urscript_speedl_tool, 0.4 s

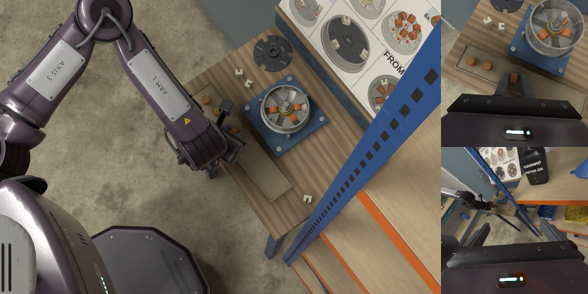R 106 975 -169, 14 51 85, 81 43 -39, 110. L -29 1263 395, 30 85 43, 82 0 -57, 26. Base. Camera 1291, -4 96 28, 100 4 0

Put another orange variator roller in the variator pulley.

speedl(in_tool([0.000, 0.000, 0.000, 0.00, 0.00, 0.00]), a=5) # right
rq_move(0) # right
speedl(in_tool([-0.002, 0.000, 0.004, 0.00, 0.00, 0.00]), a=5) # left
rq_move(240) # left
set_base([0.000, 0.000, 0.000])
